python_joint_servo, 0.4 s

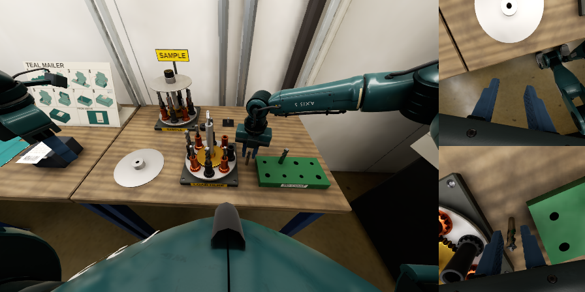R joints 102 23 -117 92 -79 68 75, 475 -93 65, -1 0 -100, -19 -98 0, 25. L joints 142 86 -122 124 -75 105 9, 319 371 230, 0 0 -100, -50 -87 0, 36. Torso joints 406. Base. Camera 110 3 485, 69 3 -72, 4 -100 0
right.servo_j([1.781, 0.409, -2.042, 1.614, -1.374, 1.186, 1.311])
right.gripper.move(0.025)
left.servo_j([2.486, 1.502, -2.125, 2.160, -1.317, 1.830, 0.155])
left.gripper.move(0.036)
torso.move(0.406)
base.move(0.000, 0.000, 0.000)

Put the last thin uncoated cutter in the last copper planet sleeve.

right.servo_j([1.783, 0.409, -2.041, 1.614, -1.373, 1.188, 1.311])
right.gripper.move(0.000)
